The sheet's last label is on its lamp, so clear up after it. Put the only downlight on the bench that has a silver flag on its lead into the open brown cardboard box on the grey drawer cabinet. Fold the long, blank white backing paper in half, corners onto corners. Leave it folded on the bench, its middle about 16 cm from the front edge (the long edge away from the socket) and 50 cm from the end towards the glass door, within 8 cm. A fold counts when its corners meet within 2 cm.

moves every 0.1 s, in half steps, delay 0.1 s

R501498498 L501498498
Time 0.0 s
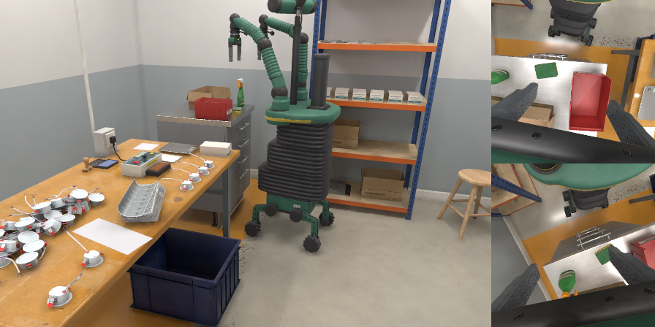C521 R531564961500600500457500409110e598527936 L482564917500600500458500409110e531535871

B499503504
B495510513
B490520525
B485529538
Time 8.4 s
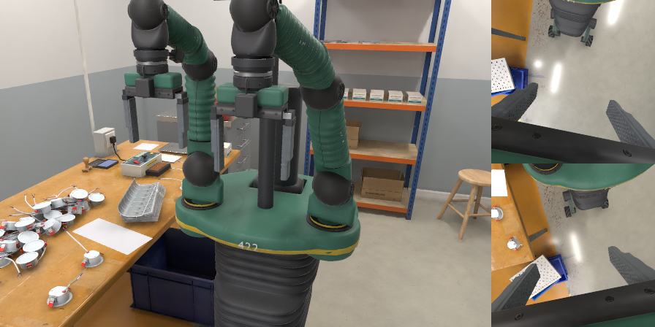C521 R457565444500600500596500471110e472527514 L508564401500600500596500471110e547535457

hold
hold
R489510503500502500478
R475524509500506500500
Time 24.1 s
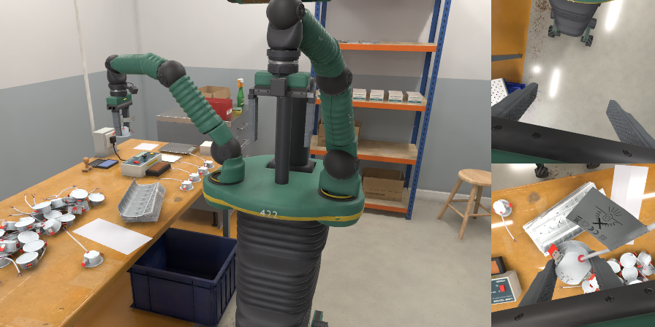C521 R381608616500600501477501403051e443542566 L525564450500600500596500471110e564535502

B438503500
B435503500
B433504500
B431504500
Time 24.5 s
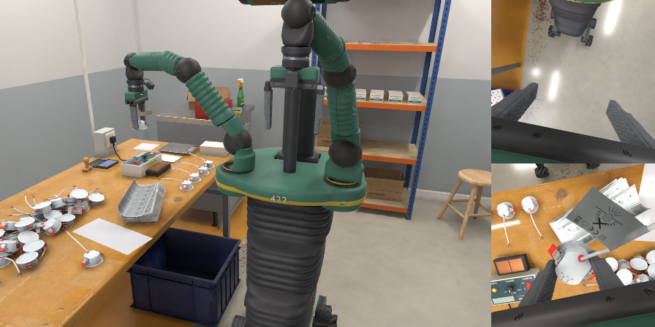C521 R390608642500600501477501403051e452542592 L535564477500600500596500471110e573535528

B430504500
B429504500
B427504500
B426503500
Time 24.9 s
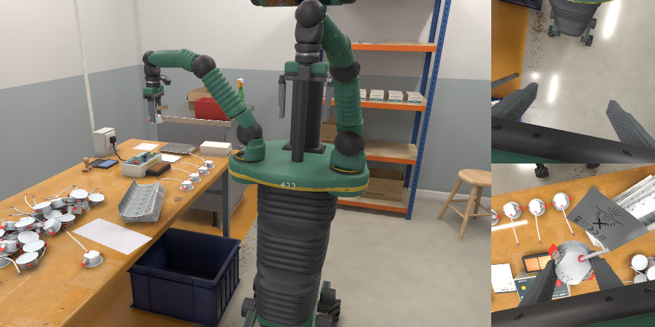C521 R401608672500600501477500403051e463542622 L546564506500600500596500471110e584535557

B427504500
B427504500
B426504500
B426504500
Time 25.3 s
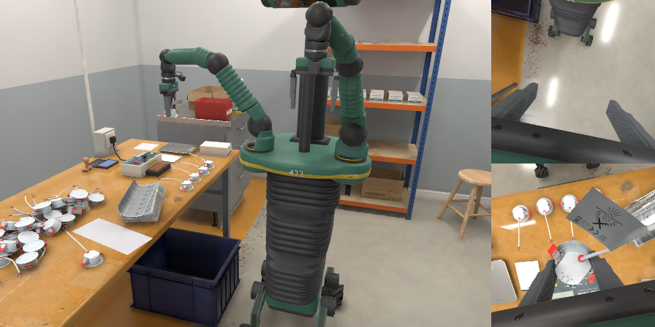C521 R412608703500600500477500403051e475542652 L557564537500600500596500471110e595535588

B428504500
B429503500
B430503500
B431504500
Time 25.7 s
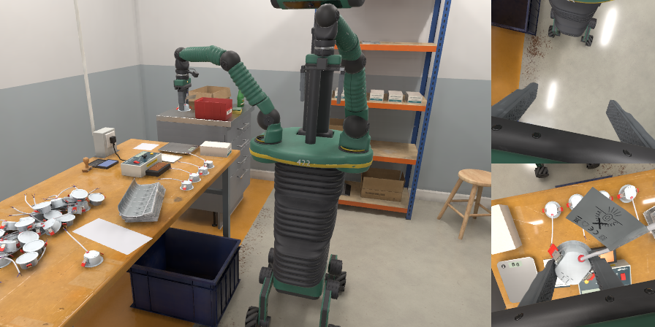C521 R425608737500600500477500403051e488542690 L569564571500600500596500471110e609535626

B433504500
B435504500
B438503500
B440503500
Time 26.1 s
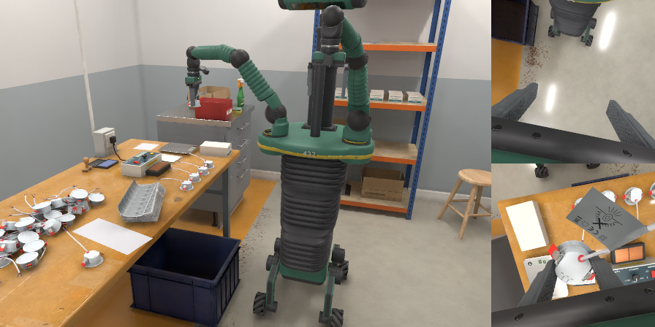C521 R434608761500600500477500403051e496542711 L579564596500600500596500471110e617535647

B443503500
B446503500
B449503500
B452503500
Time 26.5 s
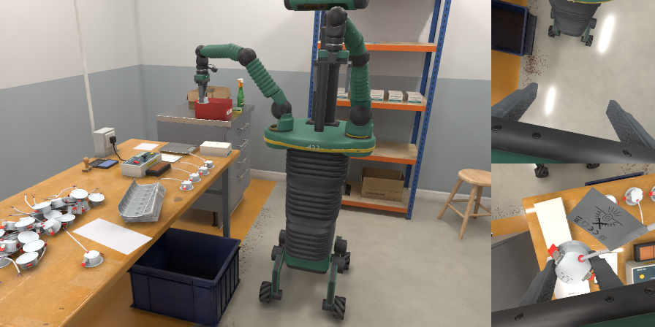C521 R442608784500600500477500403051e505542735 L587564619500600500596500471110e625535671

B456502500
B460502500
B463502500
B467502500
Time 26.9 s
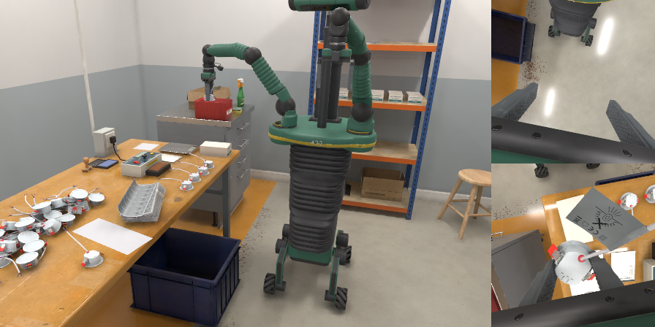C521 R449608802500600500477500403051e512542754 L594564637500600500596500471110e632535690

B472501500
B476501500
B480501500
B485501500
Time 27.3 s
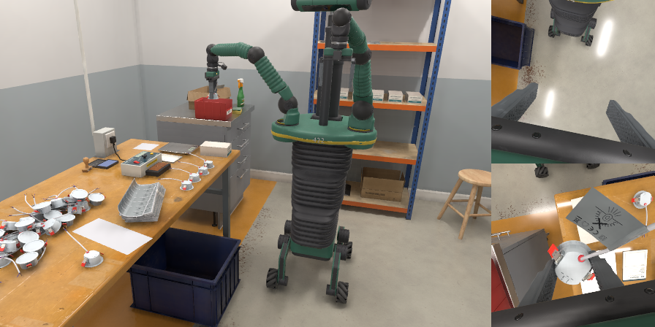C521 R453608814500600500477500403051e516542766 L598564648500600500596500471110e637535702

B489501500
B494500500
B497500500
B496498500
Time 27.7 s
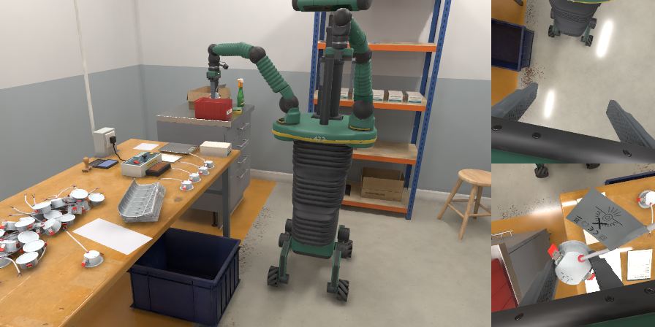C521 R455607818500600500477500403051e518542771 L599564652500600500596500471110e638535707

B490495500
B483491500
B476487500
B470484501
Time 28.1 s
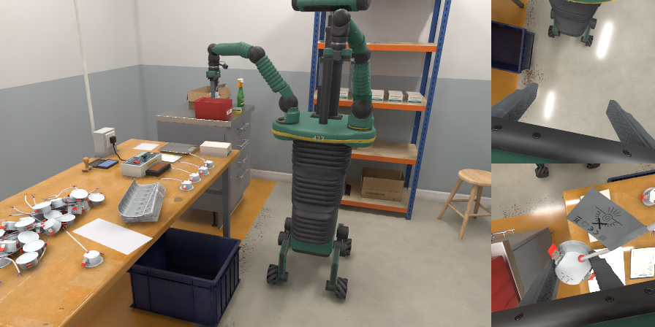C521 R454607825500600501477501403051e516542779 L598564659500600501596500471110e637535715

R499500506498500499500 B464482501
B458479500
B453477501
B449475501
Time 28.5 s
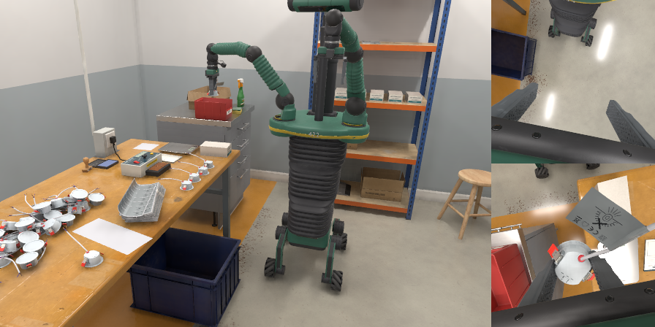C521 R450608842500600500477500403051e513542793 L595564676500600500596500471110e635535729

B446473501
B443471501
B440469501
B438468501
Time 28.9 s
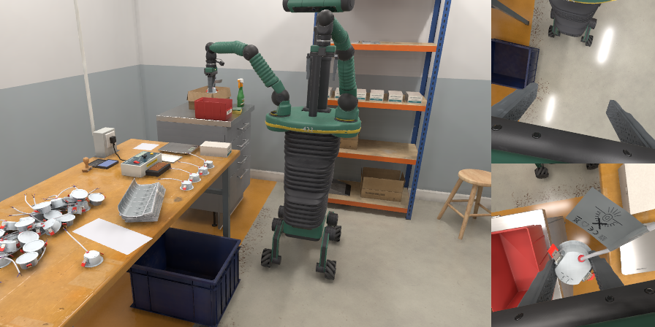C521 R445608868500600500478500403051e509542819 L591564704500600500596500471110e630535755

B437468501
B437469501
B438469501
B439469501
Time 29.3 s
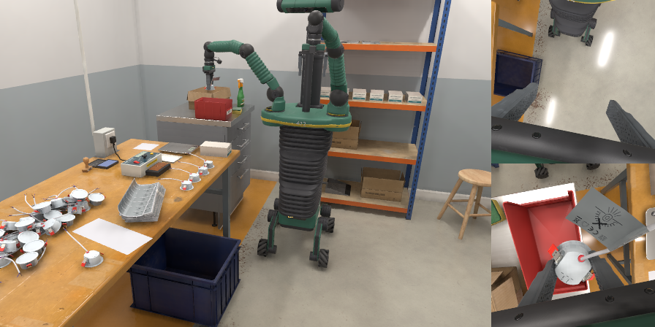C521 R439608899500600500478500402051e503542849 L585564735500600500596500472110e625535786

B441470501
B443472501
B446473500
B451475500
